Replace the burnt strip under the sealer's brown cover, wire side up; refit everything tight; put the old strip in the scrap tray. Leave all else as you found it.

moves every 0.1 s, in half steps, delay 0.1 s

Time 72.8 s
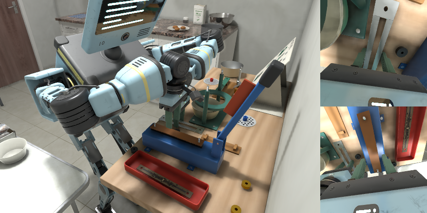C532 R511616407500600500449500414048e445576367 L520645448500600500449500414043e561572510

R472510454 L496452480e487470491
R462514437 L491438461
R453516426 L484436437
R451518420 L481442421
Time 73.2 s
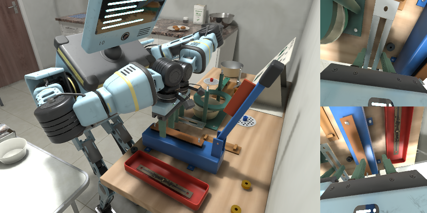C532 R503619394500600500448500414048e435579360 L518633440500600500449500414043e558566504

R451516420 L478446414e464476429
R453516426 L478450412e460478429
R460514435500500502500 L480454413e458484431
R467510447 L481462417498500500500e458492435
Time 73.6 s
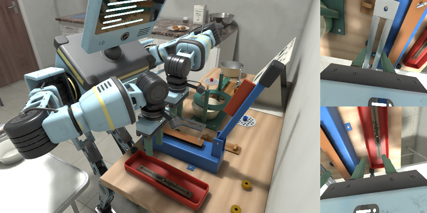C532 R493622377500600500448500414048e421583353 L514622420500600501449501414043e549561488

R477508462 L484480429e463498445
R486506477 L487496447e472504456
R493502489 L493508468e486508473
L499514488e495508486
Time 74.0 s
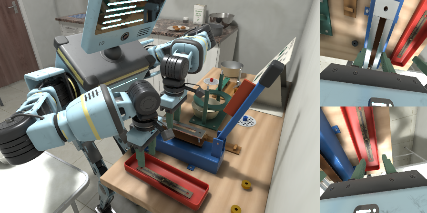C532 R489624371500600500448500414048e416584352 L511620408500600500449500414043e543562478

L502510498e500504498
hold
hold
hold
L500500500
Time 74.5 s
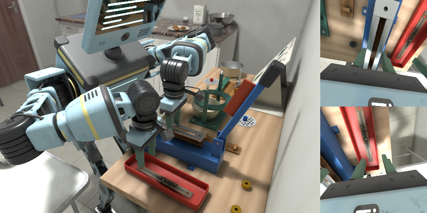C532 R489624371500600500448500414048e416585352 L511622408500600500449500414043e543563478

L500502500
L500504500500498500500
L500506500
L500508500
L500510500
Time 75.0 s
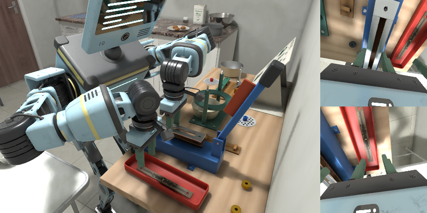C532 R489624371500600500448500414048e416585352 L511623408500600500449500414043e543563478

L500510500
L500510500
L500510500
L500512500
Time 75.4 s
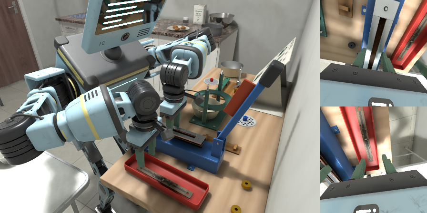C532 R489624371500600500448500414048e416585352 L511625408500600500449500414043e543564478

L500510500
hold
L500500500
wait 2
R500500500500500500495 L500500500500500500511
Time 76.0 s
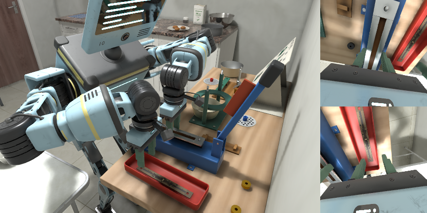C532 R489624371500600500448500414048e416585352 L511627408500600500449500414043e544565477

hold
hold
hold
R499502506 L500494500
R493506517 L500484502
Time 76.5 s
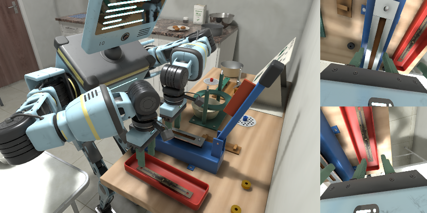C532 R489624372500600500448500414043e416585352 L511627408500600500449500414054e544565477

R487514533e494500499 L503478516
R478520550e488500497 L507482536
R472524565 L515492559
R468528575 L519504579e538492569
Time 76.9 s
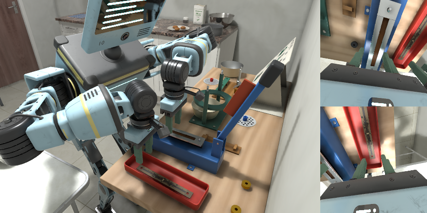C532 R486626378500600500448500414043e415585352 L512623411500600500449500414054e545563481

R469530577 L519518579500502500500e536498565
R468530575 L516540563e530512548
R471528563 L511554539e522522526
R478526550 L506560520e515524507
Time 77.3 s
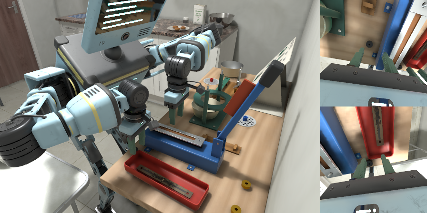C532 R478634397500600500448500414043e416587352 L516629428500600499449500414054e554564496

R485522535 L503554508
R492516521 L500536502
R497512510 L500520500
L500508498
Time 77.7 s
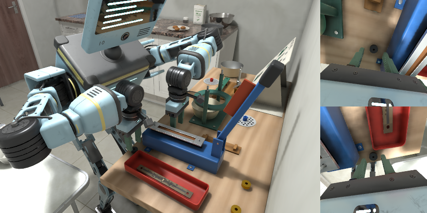C532 R475638403500600500448500414043e418588352 L516639430500600500449500414054e555568495

hold
hold
hold
R500506498 L500506500500500500489
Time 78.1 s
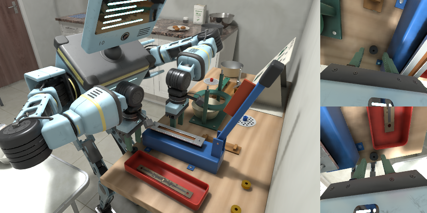C532 R475638404500600500448500414043e418588352 L516639430500600500449500414054e555568495

R500516498 L500514500
R498526500 L500524500
R500530500 L500530500
R500524500 L500524500
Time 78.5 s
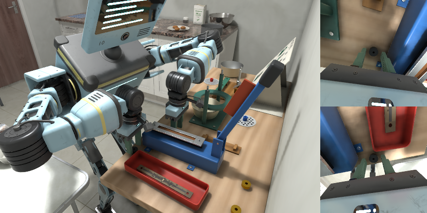C532 R475642404500600500448500414043e418590352 L516643430500600500449500414043e556570494

R500516500 L500516500
R500508500
L500502500
hold
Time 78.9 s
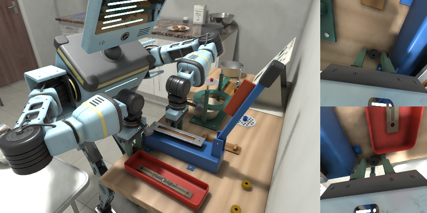C532 R475645404500600500448500414043e418592351 L516646430500600500449500414043e556572493

R500500500
R500500500500500498480 L500500500500500500480
hold
hold
hold
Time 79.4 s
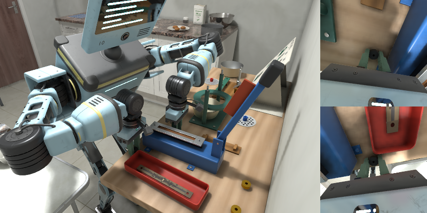C532 R475645404501600500449500414025e418592351 L516646430500600500449500414025e556572493

L500498500
L500486500
R500498500 L502468498
R500488500 L507442485500492500500e488470503
R500472500500502500500 L512424475502482502500e482460498
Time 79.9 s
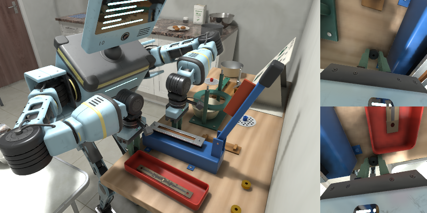C532 R475645404500600500448500414025e418592351 L517641430500600500449500414025e555568494

R504452504500508500500 L515420463502474502500
R511436509500516500500 L520428452500470500500
R519432514500524502500e525456514 L528446435500470500500
R528432518500532502500e532448519 L537460420500468500500
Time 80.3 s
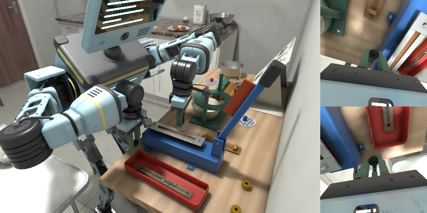C532 R477634405500600500441500419025e421584353 L521625420499600500468500405025e550562489

R536438525500536500500 L541476412500468500500
R543446532500536500500 L541486412500468498500
R549460536500532500500 L534492425498474498500
R551476536500530500500 L527500441498480500500
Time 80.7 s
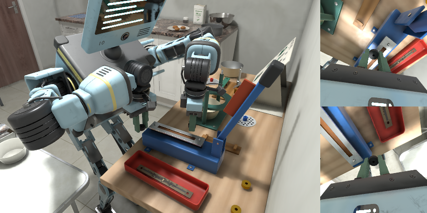C532 R485621411500600500422500438025e431575359 L530619401499600501491501400025e542565476

R545490532500524498500 L517512464
R534502525500518498500 L507518485
R519510514 L502512496500500498500
R508514505500502500500
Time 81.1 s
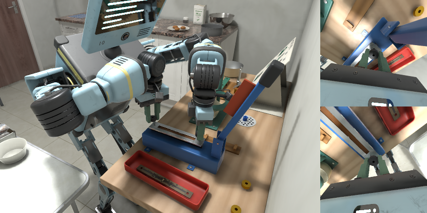C532 R494619417500600500413500451025e439574364 L533622395499600501498501400025e540568471

R502510500
R500504500
hold
hold
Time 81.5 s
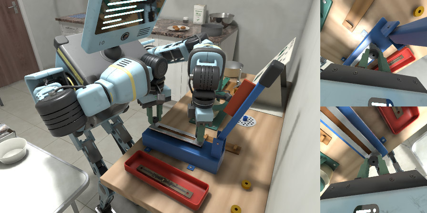C532 R495621418500600500412500452025e440574364 L533622395500600501498501400025e540568471

hold
R500502500 L500502500
R500504500 L500504500
R500508500 L500508500
R500508500 L500508500
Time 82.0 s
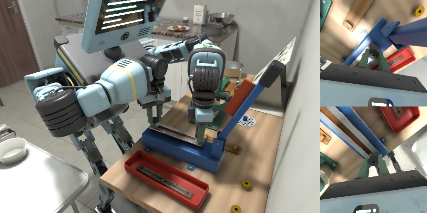C532 R495621418500600500413500452025e440575364 L533622395500600500498500400025e540568471

R500508500 L502508500
R500508500 L500508500
R500508500e498496500 L500508500
R500506500 L500506500
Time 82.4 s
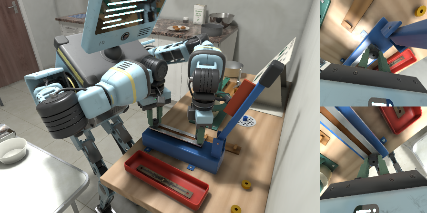C532 R495624418500600500413500452025e440575364 L533624395500600501498501400025e540569471

hold
hold
R500502500500542500500 L500502500498540500500e502500502
R500502500500584500500 L500502500498582500500
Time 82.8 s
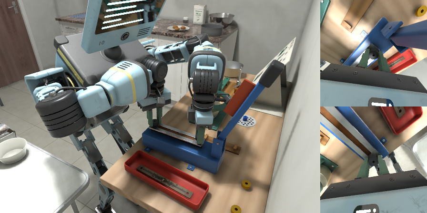C532 R495624418500600500411500455025e439575364 L533625395500600500494500400025e540569471

R500502500500602500500 L500502500500600500500
R500502500500608500500e493472507 L500502500500608500500
R500502500500610500500 L500502500500612500500
R500502500500610500500 L500502500500610500500
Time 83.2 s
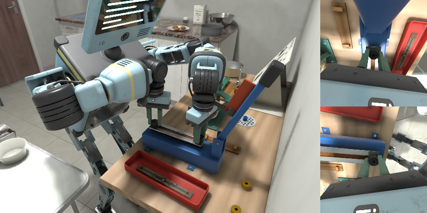C532 R495624418500600500409500541025e438569365 L533625395500600500419500441025e542572471

R500502500500606500500 L500502500500604500500e504510500
R500502500498594500500 L500502500500592500500
R500502500500558500500 L500502500500556500500
R500502500500520500500 L500502500500520500500
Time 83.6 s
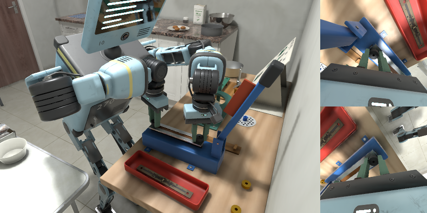C532 R495624418500600500452500588025e437565366 L533625395500600500400500501025e543574471

hold
hold
R500502500500498500510 L500502500500500500510
hold
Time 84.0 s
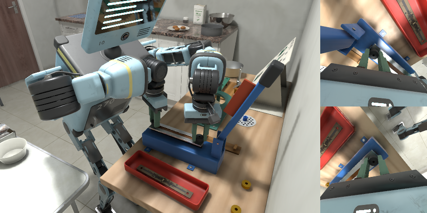C532 R495624418500600500454500589032e437565366 L533625395500600500400500503026e543574471

hold
hold
R500498500500494500500 L500500500498492500500
R500498500500466500500e500504498 L500500500498464500500
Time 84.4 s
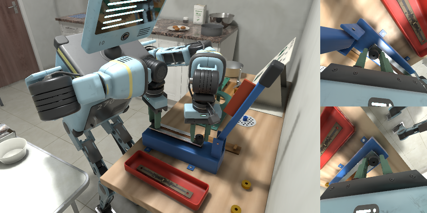C532 R495624418500600500452500588035e437565366 L533625395500600500400500500035e543574471

R500500500500432500500 L500498500500432500500
R500500500500408500500e505520494 L500498500502410500500e492484499
R500500500500396500500 L500500500500396500500
R500500500500392500500 L500502500500390500500
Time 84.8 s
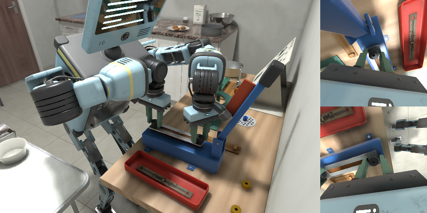C532 R495624418500600500414500550035e437568365 L533625395500600500414500449035e542572471

R500502500500390500500e505524494 L500500500500390502500
R500502498500390500500 L500500498500390502500
R500500500500390500500 L500500500500390500500e492482503
R500500500500390500500 L500500500500390500500
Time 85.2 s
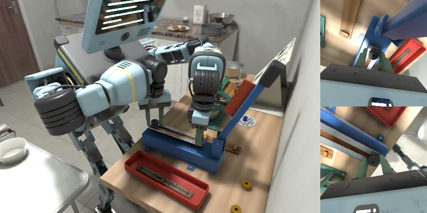C532 R495624418500600500408500460035e439575364 L533625395500600500491500400035e541569471

R500500500500390500500e506518497 L500500500500390500500
R500502500500390500500 L500500500500390500500
R500500500500390500500 L500498500500390500500e490482501
R500500500500390500500 L500500500500390500500
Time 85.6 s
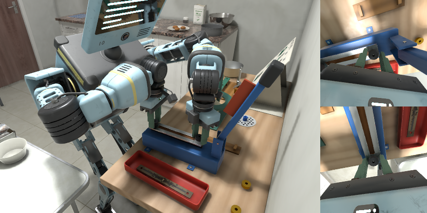C532 R495624418500600500468500405035e441580363 L533625395500600500568500426035e539565471

R500500500500392500500e508518499 L500500500500392500500e486480499
R500502500498402500500 L500502500500402500500
R500500500498418500500 L500500500500418500500
R500500502500452500500 L500500500500452500500
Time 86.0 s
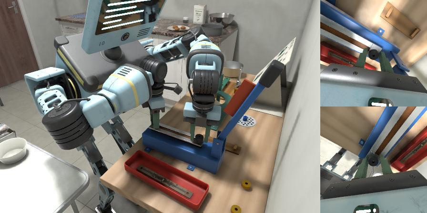C532 R495624418500600500540500408035e442584363 L533625395500600500600500491035e536562471

R500500500500484500500
hold
R500500500500500500500
R500500500500500500487 L500500500500500500487
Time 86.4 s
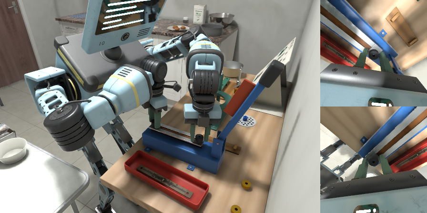C532 R495624418500600500547500412035e442585363 L533625395500600500600500498035e536562471

hold
hold
hold
R500500500500506500500 L500500500500506500500
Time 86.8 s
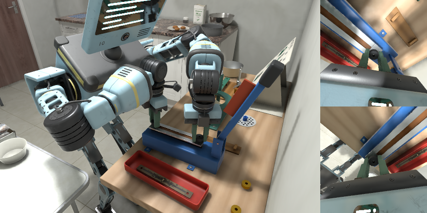C532 R495624418500600500547500412025e442585363 L533625395500600500600500498025e536562471

R500500500500534500500 L500500500500536500500
R500500500500566500500e494486499 L500500500500568500500
R500500500500590500500 L500500500500590500500
R500502500500604500500e492476501 L500500500500604500500
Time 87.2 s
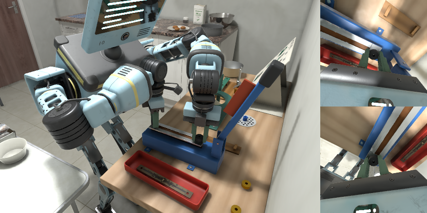C532 R495624418500600500504500400025e442582363 L533625395500600500589500454025e538564471

R500502500500610500500 L500500500500610500500
R500502500500610500500 L500500500500610500500e506512501
R500502500500610500500 L500500500500610500500
R500502500500610500500e492476503 L500500500500610500500
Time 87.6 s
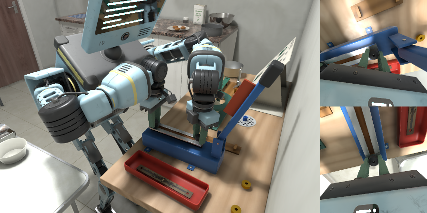C532 R495624418500600500429500430025e440578363 L533625395500600500526500403025e540567471

R500502500500610500500 L502500500500610500500
R500502500500610500500 L502500500500610500500
R500502500500610500500e492476505 L502500500500610500500
R500502500500610500500 L502500500498610500500
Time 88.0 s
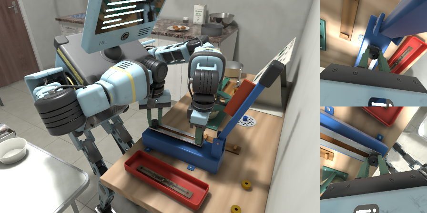C532 R495624418500600500400500506025e439572364 L533625395500600500445500416025e542571471

R500502500500610500500 L500500500498610500500e504506500
R500502500500608500500 L500500500500608500500
R500502500500598500500e493472509 L500500500500598500500
R500502500500582500500 L500500500498582500500
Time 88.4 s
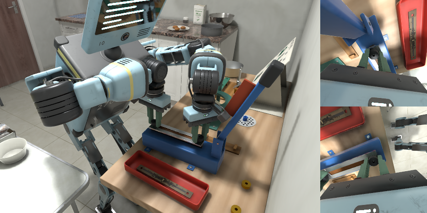C532 R495624418500600500435500576025e437566366 L533625395500600500402500481025e542573471

R500502500500548500500 L500500500500548500500
L500500500500518500500
R500502500500502500500
hold
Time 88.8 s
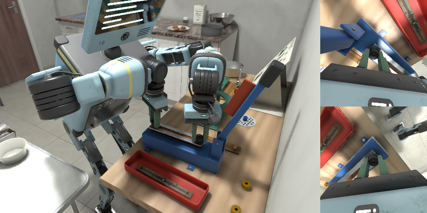C532 R495624418500600500453500588025e437565366 L533625395500600500400500503025e543574471

R500502500500498500510 L500500500500498500510
hold
hold
hold
